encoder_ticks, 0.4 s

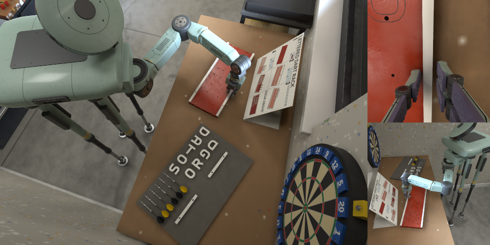R joints -52 99 85 106 80 92 -107, 709 -13 37, 0 0 -100, 79 -61 0, 23. Torso joints 606. Base. Camera 406 -584 1096, 2 37 -93, 99 -11 -3
1454,3172,3016,3256,2962,3097,831,23,606,0,0,2048

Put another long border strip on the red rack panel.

1454,3181,3006,3253,2951,3105,832,24,606,0,0,2048
